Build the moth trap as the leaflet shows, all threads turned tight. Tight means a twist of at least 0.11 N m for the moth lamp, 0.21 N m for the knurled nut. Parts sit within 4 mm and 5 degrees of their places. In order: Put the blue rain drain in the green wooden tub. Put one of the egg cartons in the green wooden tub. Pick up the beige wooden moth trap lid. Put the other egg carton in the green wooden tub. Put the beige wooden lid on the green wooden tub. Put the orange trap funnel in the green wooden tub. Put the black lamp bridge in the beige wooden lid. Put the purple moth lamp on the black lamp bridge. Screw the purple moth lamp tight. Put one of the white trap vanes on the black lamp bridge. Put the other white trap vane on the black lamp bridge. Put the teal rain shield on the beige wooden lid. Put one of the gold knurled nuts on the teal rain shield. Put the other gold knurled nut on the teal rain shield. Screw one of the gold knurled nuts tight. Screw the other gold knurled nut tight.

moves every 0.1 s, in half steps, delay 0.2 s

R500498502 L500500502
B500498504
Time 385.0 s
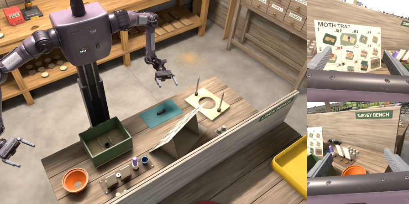C546 R338791435594515468467507406110e292726517 L524806580531507405407485468110e493728659

B501493515
B502485530
B504478543
L494496499 B505472554
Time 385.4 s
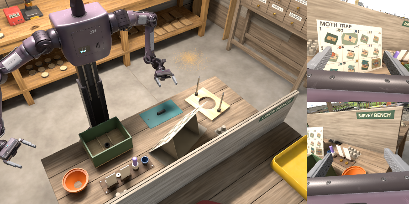C546 R343791431595515472471507404110e293726510 L522807585536507407408484464110e487728661

B506468563
B506465570
B506464572
B507465571
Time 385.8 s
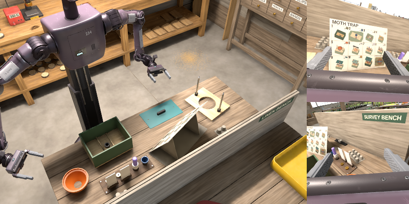C546 R360791417598515488487507401110e297726492 L512806597550507414415485450110e470728667

B507467567
B506470560
B504475551
B503481539
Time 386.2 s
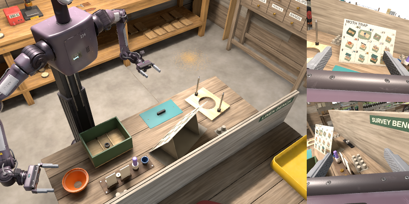C546 R386791403599515509508507401110e309726462 L497806611567507426428485433110e440728671

B502488525
B501495511
hold
hold
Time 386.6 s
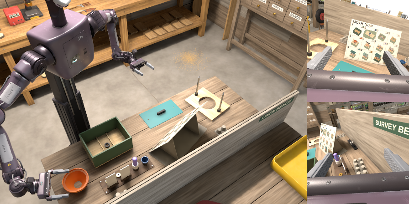C546 R400792398597515519518507402110e319726447 L489806617574507434435485425110e423728670

hold
hold
hold
R498502500 L498502500
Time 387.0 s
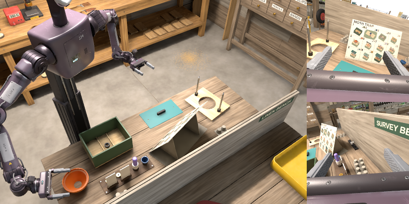C546 R400791399597515519518507402110e320726447 L489806618574507434435484426110e422728670

R498510501e500512500 L500512502e500512500
R499524504e500526500 L499524504e500526500
R499536504e500538500 L499536504e500538500
R500546502e502546500 L500548502e497548497
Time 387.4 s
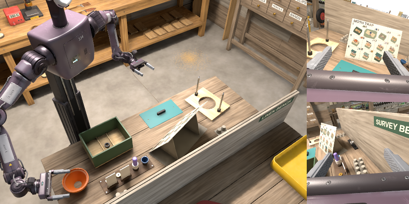C546 R400793399597515519518507402110e320727447 L489808617574507434435485426110e422729670

R500550502e504550501 L500552502e497552497
R500546502e502548500 L498546501e499548498
R498540501e500542500 L498540501e500542500
R498538501e498540500 L500540502e500540500
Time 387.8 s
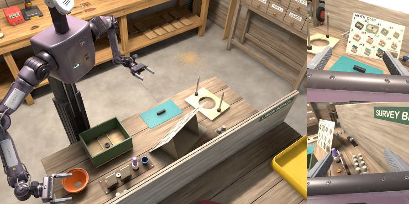C546 R400804399597515519518507402110e320737447 L489819617574507434435485426110e422739670

R498540501e500540500 L500542502e500542500
R497538503e500540500 L498540501e500540500
R499536504e500538500 L498538501e500540500
R500536502e500538500 L500536502e502538500
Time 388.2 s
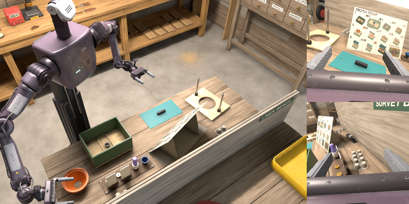C546 R400814399597515519518507402110e320749447 L489829617574507434435485426110e421751669

R500534502e498536500 L500536502e502536500
R500532502e498534500 L500534502e501534502
R498524501e495528497 L497526503e505526505
R498512501e497516497 L500512502e505514505
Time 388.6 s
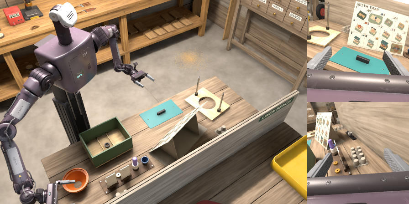C546 R400821399597515519518507402110e320755447 L489836617574507434435485426110e422757669

L500502502e504504501
hold
hold
hold
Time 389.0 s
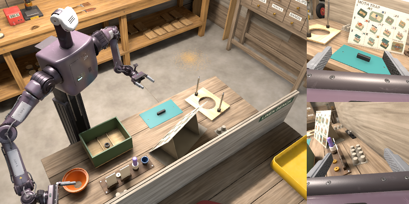C546 R400824399597515519518507402110e320758447 L489839617574507434435485426110e423760670

R511500515502506509460
R521502532504514519460
R526504545504518528460
R529506554503522531500
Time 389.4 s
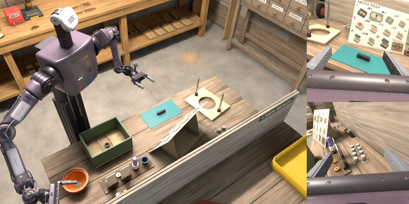C546 R402824402597521515513510401110e318750445 L489839617574507434435485425110e423760670

R528508556504522534500
R528508556504522534462
R530508556504524534500
R528506556506524534500
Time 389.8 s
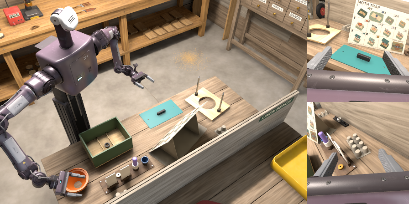C546 R408826412591541502496513401080e319733441 L489839618574507434435485425110e423760670

R528504556506522534500
R528506556504522534500
R526506555504522534500
R524504555504522534500
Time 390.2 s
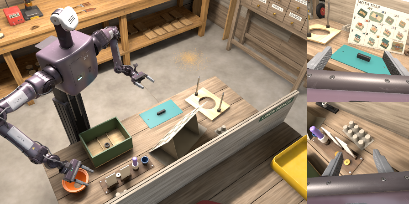C546 R416828425574566488472513405064e323719439 L489839618574507434435485425110e423760670

R525504553505522532500 L498500500
R522504548503520530500
R522504546504520526500
R526504545507522524500
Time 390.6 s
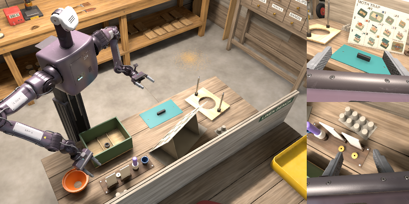C546 R421829436556580480456509410064e322725439 L489839618574507434435485426110e423760670

R534504549507522522500
R549502555508524518500e603658526
R564504560509528514500e642628525
R575502558510528511500e655564503
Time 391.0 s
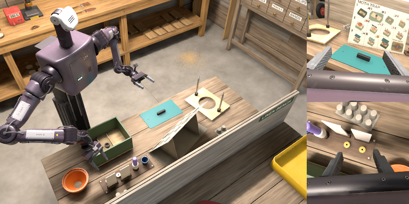C546 R428830446539589477441505420064e325758444 L489839617574507434435485426110e423760670

R573500550509526504500e638494479
R565500540506526501500e620458470
R569500541507528497500e617456484
R584498546510530494500e620466503
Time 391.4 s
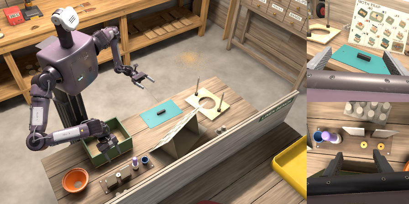C546 R447830458528593475424506435064e361770442 L489839618574507434435484425110e423760670

R593498550510532492500e620476522
R597500551510534494500e617476534
R593510550507536496500e617468546
R587526549502536499500e615464560
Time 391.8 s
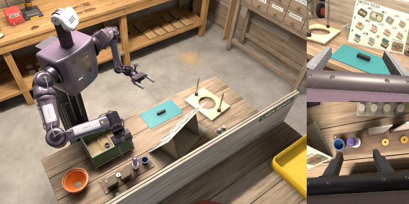C546 R464830467527593475413513453064e380765444 L489839618574507434435484425110e423760670

R569552539495532505500e611470577
R548576523487528511500e601486597
R524580510485522513500e576500598
R506570501485514513500e553510590
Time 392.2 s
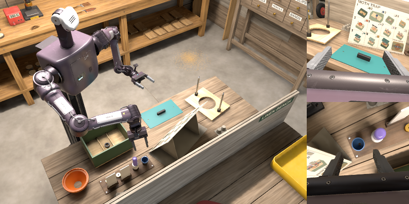C546 R482839476517593468403510476064e406758457 L489839618574507434435484425110e422760670

R494544499489506510500
R492516498
hold
R496500499
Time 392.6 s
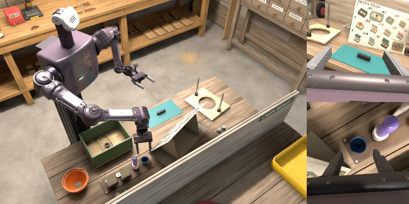C546 R484851477506591458401500485064e418759475 L489839618574507434435484426110e423760670

hold
R499514494
R502536482
R502546476
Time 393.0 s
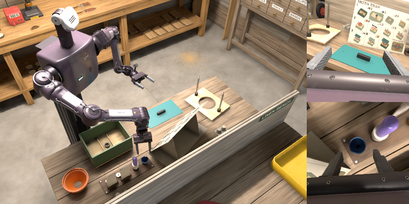C546 R484852477506591458401500485064e418759475 L489839618574507434435484426110e423760670

R499544477
R500538482
R499532485
R498518489
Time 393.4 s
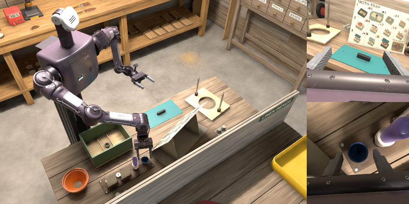C546 R485862472506591458401500485064e418762478 L489839618574507434435484426110e423760670

hold
hold
R498498500500500500460
R498498500500500500460
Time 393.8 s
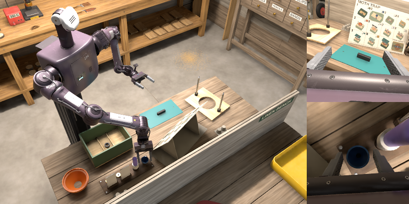C546 R485865470506591458401500485064e418764480 L489839618574507434435484426110e423760670

R498498501500500500460
hold
R496498499
R496498499500502498460
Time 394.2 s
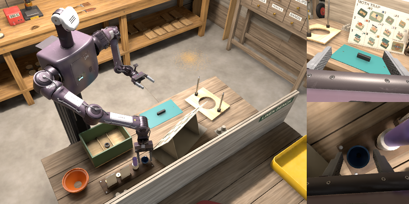C546 R485865471506591458401500485051e418764481 L489839618574507434435484426110e423760670

R496498499500502498490
R496498499500500500490
R498498500500498500490
hold
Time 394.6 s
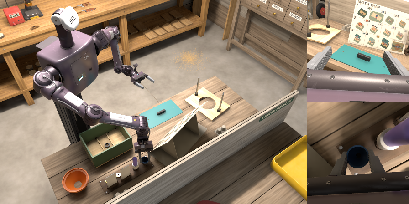C546 R485865470506591458401500485042e418765480 L489839618574507434435484426110e423760670

R496498499500500500500
hold
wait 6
R494496501
hold
